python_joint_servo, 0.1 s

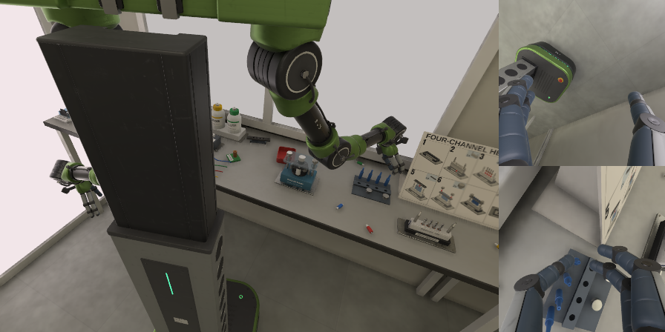R joints 47 32 61 15 -63 101, 514 -730 952, -12 -49 -86, -92 -27 28, 25, tips 0 -19 146, 12 30 146, -12 18 146. L joints 80 -1 77 33 -66 122, 195 548 764, -4 -24 -97, 87 47 -15, 126, tips 0 75 145, 12 -74 147, -12 -74 147. Torso joints 744. Base. Camera -487 -251 1663, 77 13 -63, 19 -98 4
right.servo_j([0.815, 0.558, 1.056, 0.255, -1.097, 1.761])
right.gripper.move(0.025)
right.move_thumb(0.000, -0.019, 0.146)
right.move_index(0.012, 0.030, 0.146)
right.move_middle(-0.012, 0.018, 0.146)
left.servo_j([1.397, -0.019, 1.347, 0.580, -1.153, 2.134])
left.gripper.move(0.126)
left.move_thumb(0.000, 0.075, 0.145)
left.move_index(0.012, -0.074, 0.147)
left.move_middle(-0.012, -0.074, 0.147)
torso.move(0.744)
base.move(0.000, 0.000, 0.000)

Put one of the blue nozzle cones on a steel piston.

right.servo_j([0.819, 0.564, 0.989, 0.274, -1.040, 1.739])
right.gripper.move(0.026)
